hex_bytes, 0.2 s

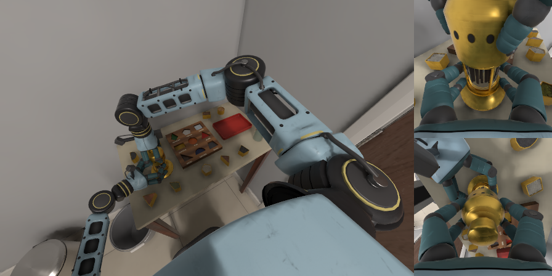R -205 463 296, 0 100 0, -29 0 96, 53, tips 19 -34 130, 19 35 131, -19 34 131, -19 -34 131. L -209 540 290, 57 27 77, 81 0 -59, 44, tips 18 30 130, 19 -30 130, -19 -38 131, -19 38 131. Base. Head -33 50. Camera 588, 0 77 63, 100 0 0

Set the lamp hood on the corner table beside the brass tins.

7FD8047FC7FD80230BA8B800800800800800800800800800800800800800800800800800800BDB800800800800800800800800800800800800800800800800800
